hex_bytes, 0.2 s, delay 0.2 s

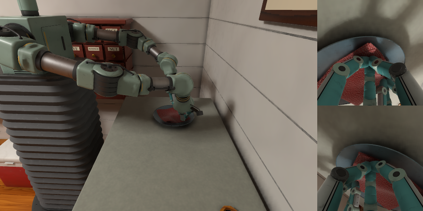R 128 465 761, 15 89 42, -96 24 -17, 0, tips 0 -5 147, 5 3 149, -5 4 148. L 111 467 858, 24 93 -29, 96 -17 24, 0, tips 0 4 148, 4 -5 148, -6 -4 148. Camera 500, 0 47 88, 100 -1 0

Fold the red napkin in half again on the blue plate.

7D07E3788800800800A8E8008008008008008008008008007EB8067C3800800800ACA800800800800800800800800800
